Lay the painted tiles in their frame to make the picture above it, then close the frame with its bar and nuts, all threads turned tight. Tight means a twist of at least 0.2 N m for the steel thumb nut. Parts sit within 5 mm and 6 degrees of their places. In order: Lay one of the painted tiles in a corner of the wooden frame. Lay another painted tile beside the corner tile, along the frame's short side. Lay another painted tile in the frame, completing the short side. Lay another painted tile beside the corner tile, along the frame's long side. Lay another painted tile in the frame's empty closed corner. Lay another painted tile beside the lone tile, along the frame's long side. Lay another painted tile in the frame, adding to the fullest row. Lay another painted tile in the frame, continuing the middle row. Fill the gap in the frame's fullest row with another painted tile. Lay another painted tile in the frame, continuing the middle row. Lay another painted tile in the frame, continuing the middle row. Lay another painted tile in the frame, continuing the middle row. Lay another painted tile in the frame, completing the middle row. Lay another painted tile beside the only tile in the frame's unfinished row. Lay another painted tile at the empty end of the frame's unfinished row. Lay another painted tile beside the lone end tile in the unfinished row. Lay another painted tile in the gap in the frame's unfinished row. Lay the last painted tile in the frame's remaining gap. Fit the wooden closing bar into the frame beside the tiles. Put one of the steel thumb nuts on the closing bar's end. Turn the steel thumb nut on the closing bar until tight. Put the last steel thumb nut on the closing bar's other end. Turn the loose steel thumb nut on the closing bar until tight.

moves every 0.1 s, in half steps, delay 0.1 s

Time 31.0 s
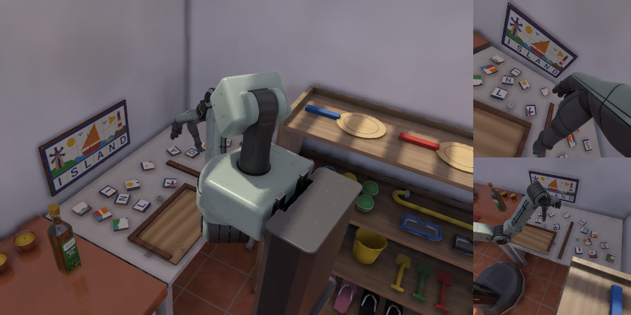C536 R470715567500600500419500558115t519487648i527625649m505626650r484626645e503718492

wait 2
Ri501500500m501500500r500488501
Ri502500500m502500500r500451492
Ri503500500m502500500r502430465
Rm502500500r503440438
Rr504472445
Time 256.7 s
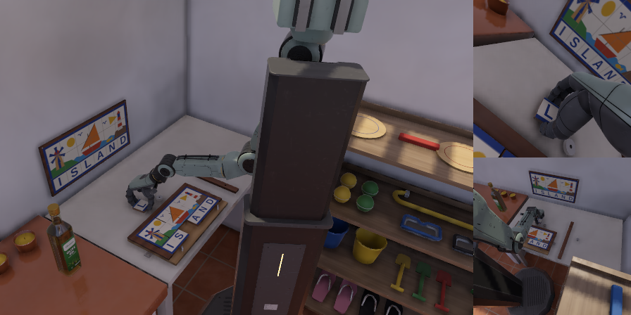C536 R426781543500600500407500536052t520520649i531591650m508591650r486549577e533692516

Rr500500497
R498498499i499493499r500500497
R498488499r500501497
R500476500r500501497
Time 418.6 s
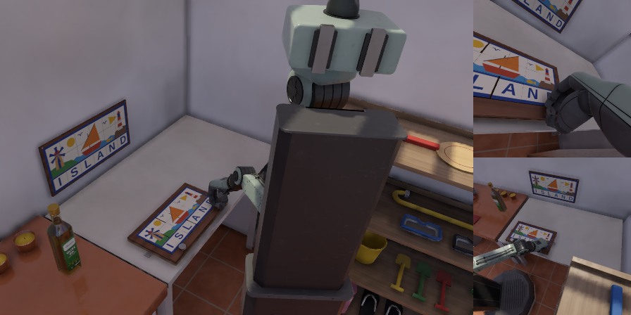C536 R505775543500600500444500583014t514539647i532571649m508574649r486552567e559695445

R502500504500538500500i496485494
R502500504498538499500t511530488i497487495m500485493
R502500504498534499500t506513496i499494498m500494497
R505500504501528498500t502500500i500501500m501500500
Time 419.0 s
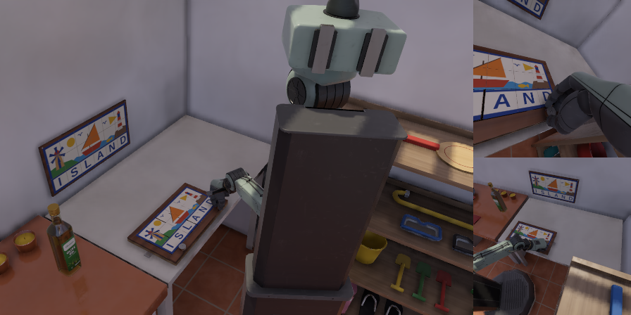C536 R505775543499600500469500595014t512539647i531571649m507574649r486552567e561695444

R503500503501518498500t502500500m500501500
R500500500498508499500t502500500i500501500
Rm500502500
Rt502499500i500502500m500503500
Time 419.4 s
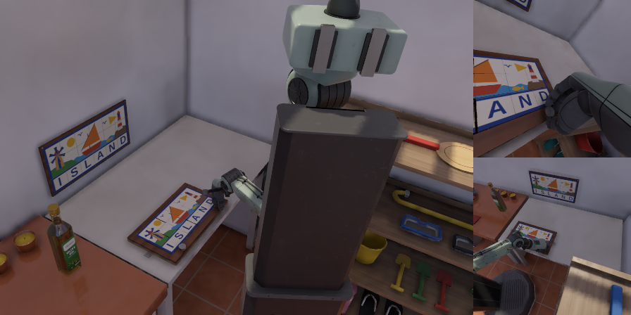C536 R505774543499600500479500598019t512536647i531573649m507575649r486552567e561695445

Rt502497500i500504500m500504500
Rm500502500
R500500500500490500500t502498500i500502500
R500500500500482500500t501500500
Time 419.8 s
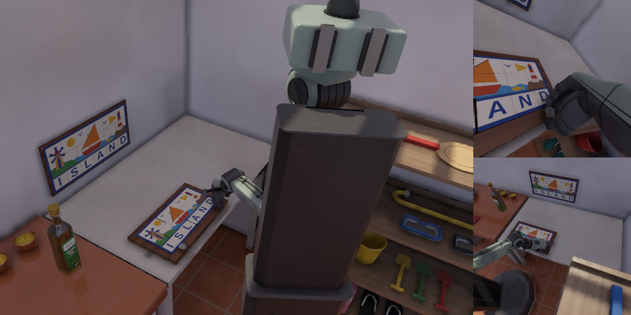C536 R505774543500600500478500598025t514533647i531577649m508578649r486552567e561695445

R501500498500488500500t500501500
R501500498500494500500t505500502i499500501m501500501r500496512
R500500500500490500500t505503502i499497501m501496501
R500500500500484500500t504504501
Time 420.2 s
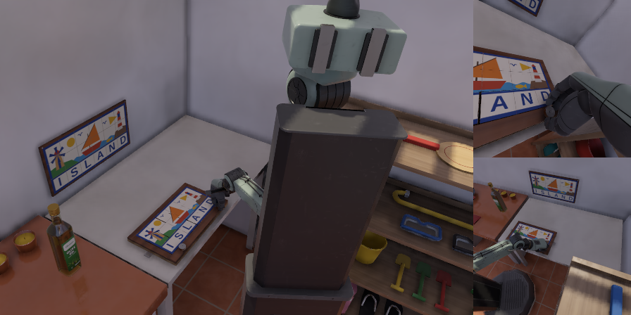C536 R505774543500600500469500595025t517533648i531577650m508578650r486549574e561695444

R502500501500488500500t501506500i500494500m500494500
Rt501501500i500494500m500494500
Rt501509497i500496498m499496498
Rt502525492i498490496m499491495r500501497
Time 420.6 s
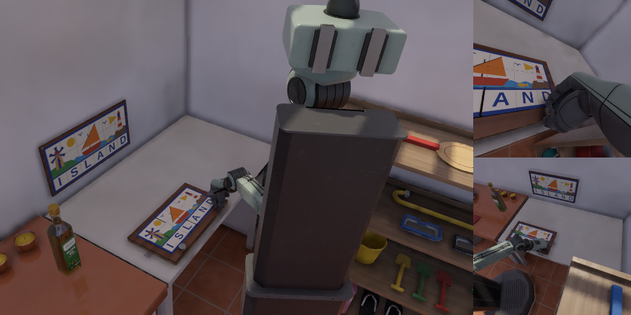C536 R505774543500600500462500593020t519534650i531573651m509573651r486548579e561695444

Rt504539484i497484493m499485491r500500496
Rt505541482i497481492m499483491
R500500500500502500500r500500497
R499498502500508500500t505536486i497482494m499484493r500500497
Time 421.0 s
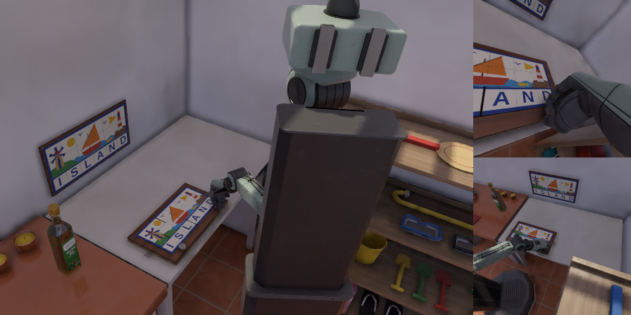C536 R506775543500600500463500593016t518538648i531573650m508572649r486548576e561695444

R499498502500514500500t506539483i496480492m499483491r500500497
R497500500500522500500t506533487i497484494m499486493r500501497
R500500500500532500500t506532487r500501497
R500498500500536500500t508536485i497483493m499483492r500501497
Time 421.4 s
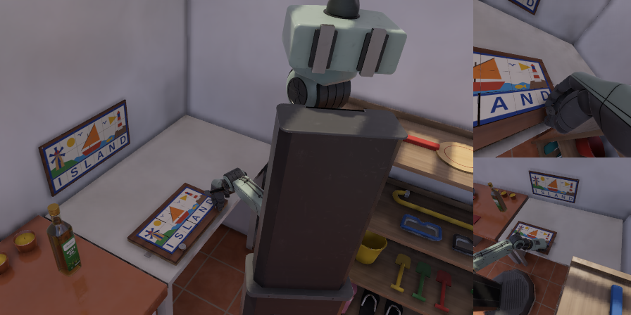C536 R505775543500600500475500597016t516538648i531572650m508573649r486549572e561695444

R499500502500538500500t508535486i496484494m499483493r500501497
R499500502500542500500t508530489i496486495m500486494r500501497
R500498503498546499500t510533487i496484494m500485493r500501498
R500500503498550499500t512537485i497482493m500483492r500502499
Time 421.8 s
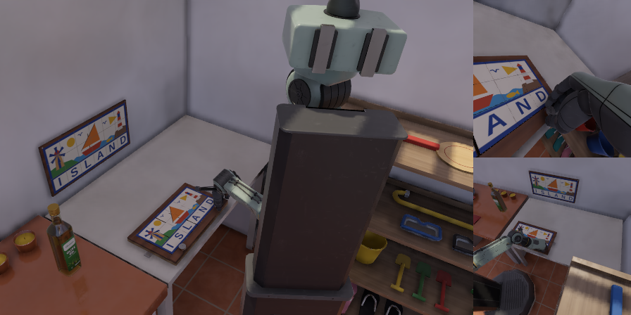C536 R505775543499600500506500600014t515539648i531572649m508573649r486550568e560695447

R502500501500552497500t512539483m499482491
R502498501500546497500i496483493r500501500
R502498501500538500500t515539483m498481491
R503498500500532500500t517538483
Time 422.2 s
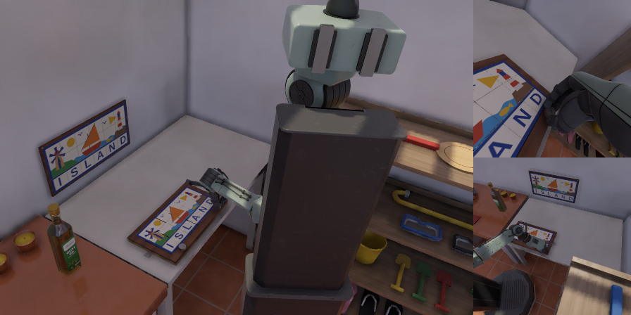C536 R505775543500600500540500592013t511539647i532569649m509573650r486552567e555695453

R504498498498528499500
R506498499498518499500t521538483m499480490
hold
hold
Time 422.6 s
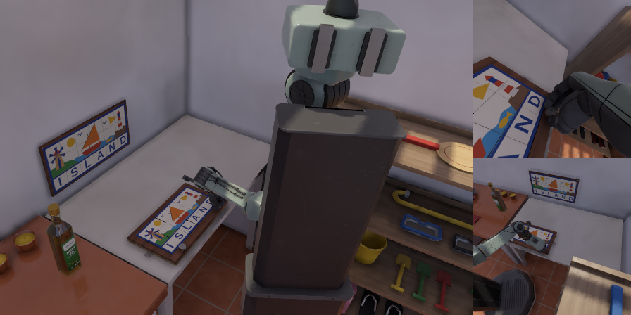C536 R505775543500600501553499585012t510539647i531568649m509574650r486552567e552695457

Rt522539483m498479490
hold
Rt524539482m497479489
hold
hold
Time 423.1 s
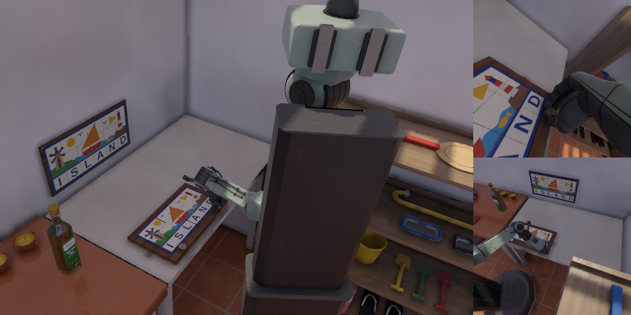C536 R505775543500600501553500585013t512539648i532569649m508574650r486552567e551695457

R506500499497500500500t512521494i497492497m500489496
R506500499497498500500t498500500i500499500m502500501
R506500499498496499500i500500499m502501501
R504500498500496500500t498500500i500500499m501501500
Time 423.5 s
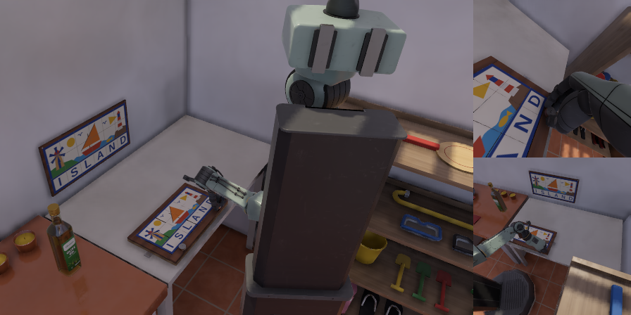C536 R505775543499600500552500586016t512537648i532570649m508575650r486552567e552695456

R504498498500496500500t499501499i500501499
R504494498498496499500i499499500
R503490497t500498499i499502500m500504499
R501484498500498500500t504493500i499507501m500507500r500498504
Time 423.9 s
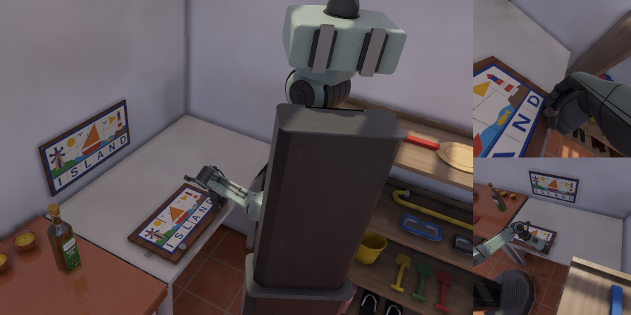C536 R505773543500600500549500587018t511536648i532572649m509575650r486552567e553695456

R504474495t506491501i500513501m500510500r500497507
R507460488500502500500t506490501i499514501m500510500r500497508
R514440473500506500500t504491501i499512500m499511500r500499507
R521426458500506500500t502490500i499510500m499511500r500499505
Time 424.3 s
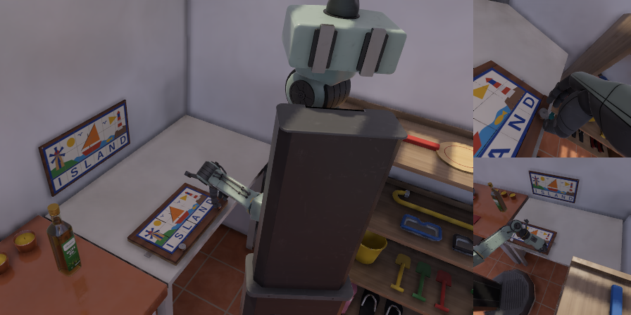C536 R506766541500600500550500587041t517526648i531586650m509587650r486549575e555695453

R525426451500506500500t501489500i500510500m500511500
R525438453498506499500t501489500i500510500m500510500r500500502
R518460468498506499500t501493500m500505500
R508480484
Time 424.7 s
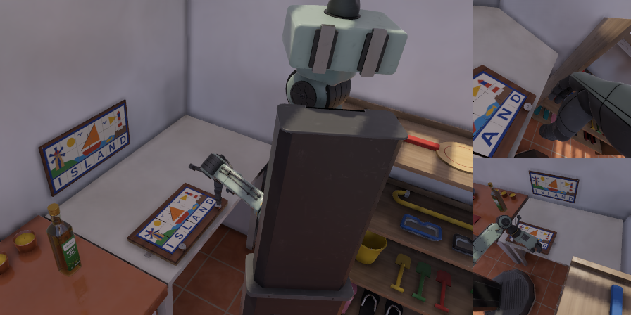C536 R512751531500600501554500584067t519514649i531598650m508600650r486548579e562695446

R502492494
hold
hold
hold
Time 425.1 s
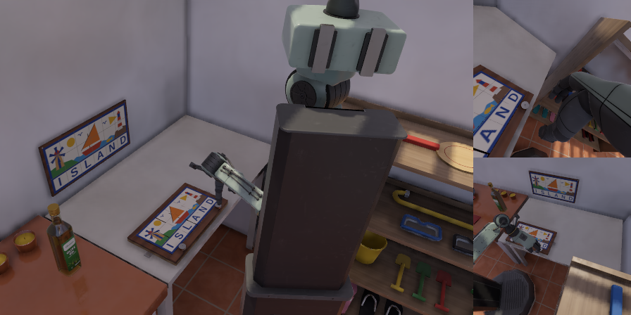C536 R512749530500600500554500584069t519512649i530600650m508601650r486549579e564695445

hold
hold
hold
hold
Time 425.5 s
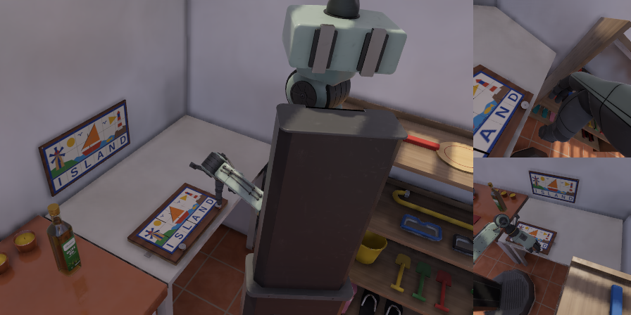C536 R513749530500600500554500584069t519512649i530600650m508601650r486549579e564695445

hold
hold
hold
hold
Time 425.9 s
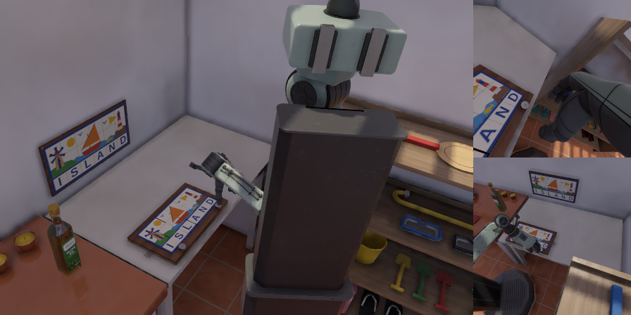C536 R513749530500600500554500584069t519512649i530600650m508601650r486549579e564695445

done
